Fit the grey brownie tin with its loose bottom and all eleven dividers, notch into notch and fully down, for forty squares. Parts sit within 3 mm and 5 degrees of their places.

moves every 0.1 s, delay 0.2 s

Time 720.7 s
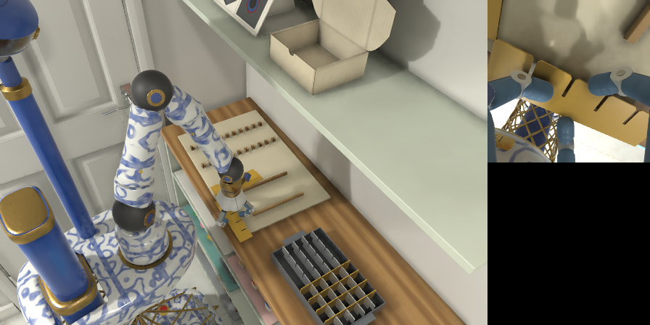C545 R486770455496599510546510412040t500476631i527512633m473512633e446639448

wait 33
R500494500
R501488500500498500500
R503486501500494500500
R506488503499491501500
R510491505498487502500
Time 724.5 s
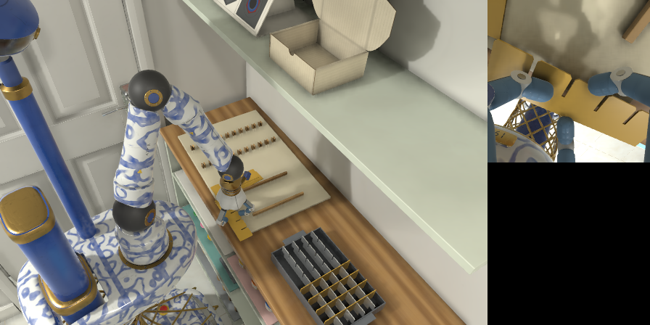C545 R487768455496599510547510412040t500476631i527512633m473512633e444638447

R513493506498484502500
R516496507498482502500
R516498508497482501500
R516499508497482501500
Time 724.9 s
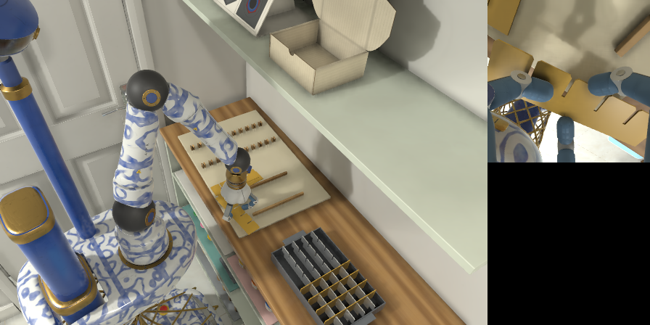C545 R490764457493600507561510421040t500476631i527512633m473512633e444638447

R516500507497481501500
R516500507497481501500
R515500507497482501500
R514500507497482500500
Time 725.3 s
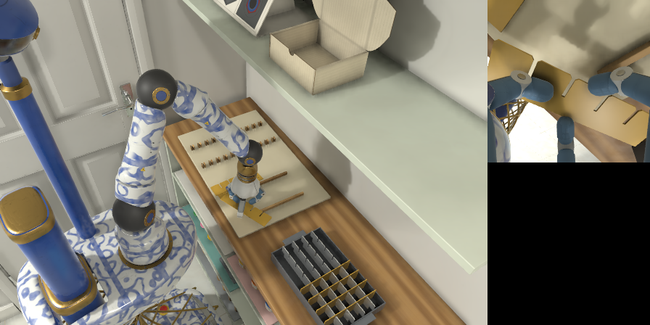C545 R497763459490599500579508440040t500476631i527512633m473512633e448641453

R514500507497481500500
R515500507497481500500
R515500507497482500500
R514500507497482500500
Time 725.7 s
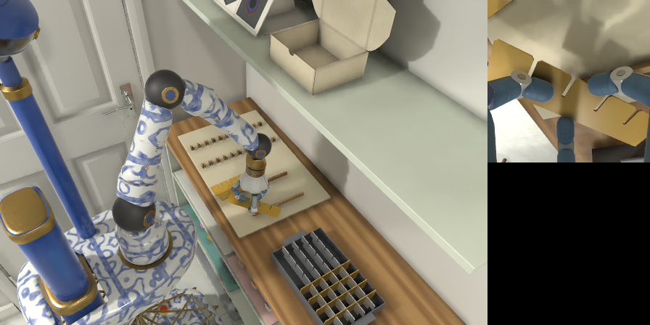C545 R503764462489599493593507463040t500476631i527512633m473512633e452645457

R514499507497481499500
R514499507497481499500
R514500507497481499500
R515500507497482499500
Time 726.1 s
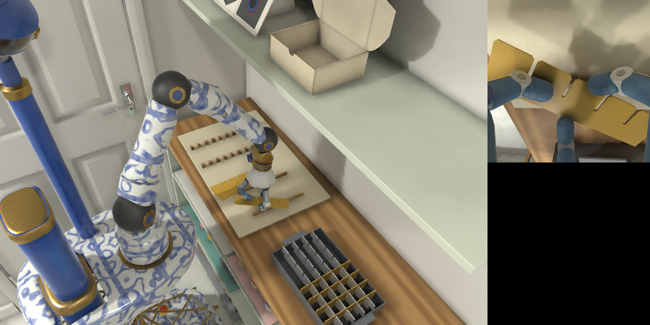C545 R509764465492599486599506489040t500476631i527512633m473512633e454648461

R516500507497482498500e502507509
R515503507497482498500
R513506507497483498500
R509509504498485498500
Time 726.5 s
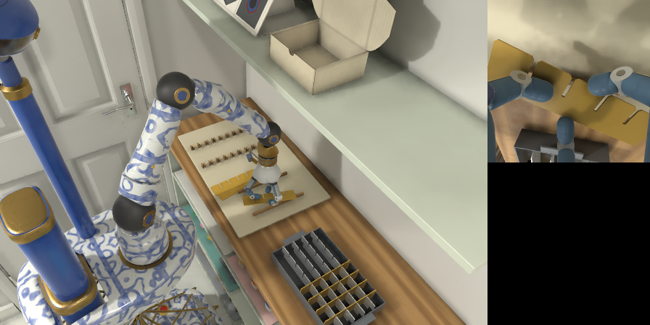C545 R516764467497598480599506515040t500476631i527512633m473512633e456650464

R505511502499488498500
R501510501499491499500
R500508500499493499500
hold
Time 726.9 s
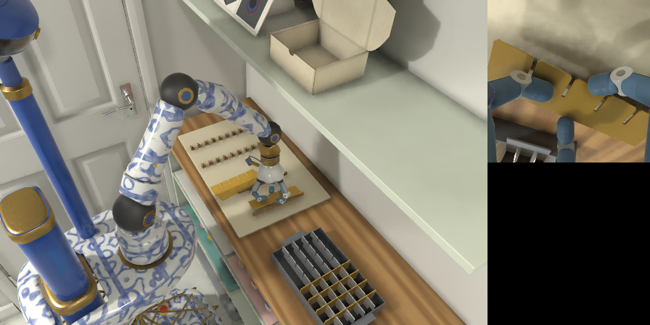C545 R520767469504597478593504536040t500476631i527512633m473512633e458653466

hold
hold
hold
R500500500
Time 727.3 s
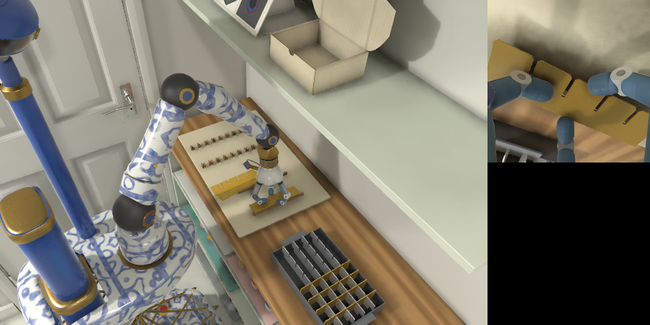C545 R520769469506597477591504542040t500476631i527512633m473512633e458654467

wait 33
R499503501495500498500
R499507502491499495500
R498509503490499494500
R499508502491500495500
R499506501493500496500
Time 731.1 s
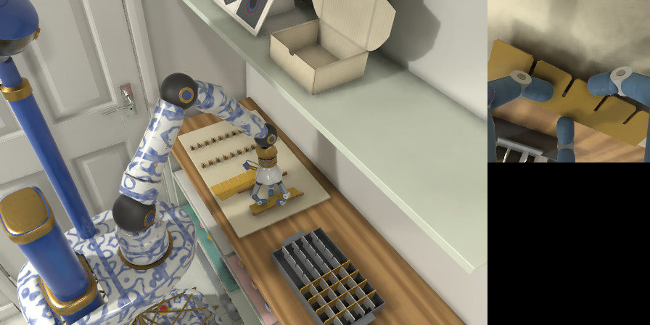C545 R520771469509595471591504542040t500476631i527512633m473512633e456656471

R499504501494500497500
R499503500
Rm508499497
Rt500498500i495499498m507499497
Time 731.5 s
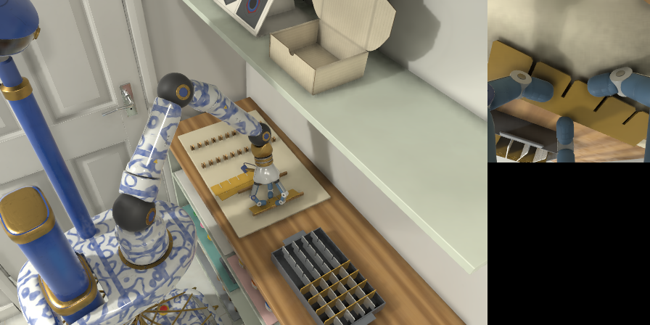C545 R520773470515591461591503542040t500476631i526512633m472512633e453660478

Rt500495501i499502499m503501498
R499502500t500493501i502503500m501503499
Ri502504500m501503499
R500502500i503504501m502503499
